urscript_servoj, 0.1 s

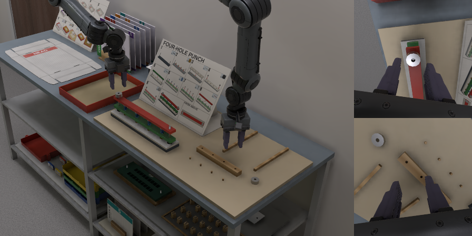R joints -14 80 -60 98 -16 -17 32, 113 -498 138, 0 1 -100, -85 53 0, 43. L joints -12 35 -87 114 40 -74 -58, 29 91 170, 0 0 -100, 96 -28 0, 42. Torso joints 735. Base. Camera -1023 -1422 1145, 58 62 -53, 74 -67 2
servoj([-0.2498, 1.3897, -1.0442, 1.7084, -0.2835, -0.3023, 0.5541]) # right
rq_move(138) # right
servoj([-0.2073, 0.6179, -1.5114, 1.9835, 0.6980, -1.3003, -1.0113]) # left
rq_move(140) # left
set_torso([0.735])
set_base([0.000, 0.000, 0.0000])

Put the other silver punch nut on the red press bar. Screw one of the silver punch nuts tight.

servoj([-0.2291, 1.3644, -1.0328, 1.5385, -0.3037, -0.1666, 0.5044]) # right
servoj([-0.2065, 0.6180, -1.5122, 1.9835, 0.6988, -1.3009, -1.0114]) # left
set_base([0.000, 0.000, 0.0005])
